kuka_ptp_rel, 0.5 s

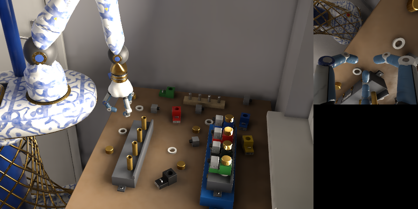R joints -2 27 -1 146 9 7 1, 321 5 863, 0 1 -100, 99 -15 0, 40, tips 0 -28 133, 24 14 132, -24 14 132. Torso joints 586. Base. Camera 299 -1220 1758, 10 81 -58, 99 -13 0

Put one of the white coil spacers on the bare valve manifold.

PTP_REL {A1 7.03, A2 -1.49, A3 -1.12, A4 0.66, A5 1.95, A6 0.86, A7 0.51}
GRIP(42.9)
SET_thumb({thumb_x 0.0, thumb_y -2.3, thumb_z 0.4})
SET_index({index_x 0.7, index_y 0.9, index_z 0.9})
SET_middle({middle_x -0.7, middle_y 0.9, middle_z 0.9})
